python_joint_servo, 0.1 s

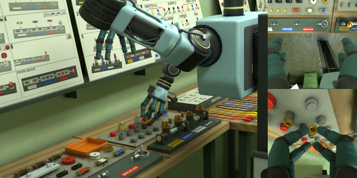R joints 67 55 -92 105 80 -42 -105, 491 -129 65, 25 48 -84, -88 47 1, 14, tips 19 -13 131, 19 17 131, -19 8 129, -19 -11 129. L joints 142 56 -110 118 -54 98 -30, 359 202 388, 0 0 -100, 0 -100 0, 112, tips 19 66 131, 19 -66 131, -19 -66 131, -19 66 131. Torso joints 734. Base. Camera -544 1279 597, 60 -77 -23, -79 -60 -5
right.servo_j([1.177, 0.967, -1.603, 1.825, 1.405, -0.729, -1.833])
right.gripper.move(0.014)
right.move_thumb(0.019, -0.013, 0.131)
right.move_index(0.019, 0.017, 0.131)
right.move_middle(-0.019, 0.008, 0.129)
right.move_ring(-0.019, -0.011, 0.129)
left.servo_j([2.485, 0.974, -1.924, 2.058, -0.942, 1.719, -0.529])
left.gripper.move(0.112)
left.move_thumb(0.019, 0.066, 0.131)
left.move_index(0.019, -0.066, 0.131)
left.move_middle(-0.019, -0.066, 0.131)
left.move_ring(-0.019, 0.066, 0.131)
torso.move(0.734)
base.move(0.000, 0.000, 0.000)

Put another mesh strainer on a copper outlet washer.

right.servo_j([1.281, 0.918, -1.593, 1.859, 1.357, -0.944, -1.616])
right.gripper.move(0.000)
right.move_thumb(0.019, -0.010, 0.130)
right.move_index(0.019, 0.009, 0.128)
right.move_middle(-0.019, 0.007, 0.129)
right.move_ring(-0.019, -0.009, 0.129)
